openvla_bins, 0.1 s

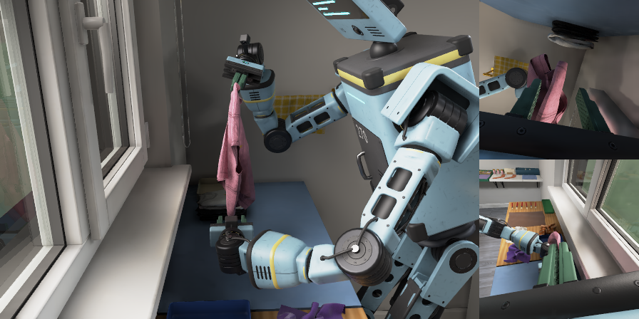R -10 -198 1219, -21 61 -76, -96 -28 4, 3. L -22 170 1243, -2 -25 97, -100 3 -1, 52. Base. Camera 1416, -3 -95 -30

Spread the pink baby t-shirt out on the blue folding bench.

128 128 128 128 128 128 0 128 126 139 128 128 128 121 128 128 128
